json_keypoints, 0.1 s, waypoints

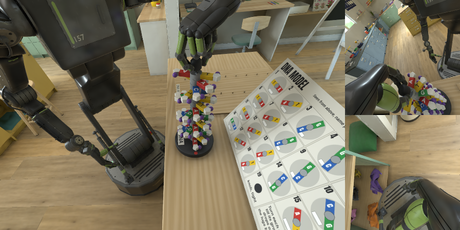R 121 -144 545, 10 87 -48, 43 -47 -77, 96, tips 15 -12 123, 21 106 124, 4 106 125, -13 107 122, -28 104 102. L 493 80 1124, 1 -1 -100, 45 89 0, 20, tips 16 -30 124, 24 -66 125, 6 -66 125, -10 -43 56, -22 -42 51. Base. Camera 713 -195 1307, -54 45 -71, 69 71 -8
{"right": {"points": [109.0, -248.5, 602.6, 96.3, -116.5, 589.7, 145.9, -171.4, 500.4], "thumb": [15.0, -12.1, 123.1], "index": [21.1, 105.7, 124.2], "middle": [4.0, 106.3, 125.3], "ring": [-12.5, 106.7, 121.6], "little": [-28.1, 104.4, 102.2]}, "left": {"points": [491.4, 81.8, 1243.7, 502.0, 98.4, 1123.7, 483.8, 62.4, 1123.8], "thumb": [16.0, -30.4, 123.8], "index": [23.5, -65.7, 125.1], "middle": [5.6, -65.6, 124.7], "ring": [-10.4, -42.6, 56.1], "little": [-21.9, -41.9, 51.1]}, "base": [0.0, 0.0, 0.000]}

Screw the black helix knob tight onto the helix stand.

{"right": {"points": [108.6, -248.6, 602.8, 96.0, -116.6, 589.8, 145.7, -171.6, 500.5]}, "left": {"points": [490.8, 79.3, 1242.6, 497.1, 101.2, 1122.6, 487.2, 57.1, 1122.6], "thumb": [16.0, -28.4, 123.8], "index": [23.5, -68.8, 125.1], "middle": [5.6, -68.6, 124.7], "ring": [-10.7, -42.9, 56.0], "little": [-21.5, -41.9, 51.0]}, "base": [0.1, -0.1, 0.000]}
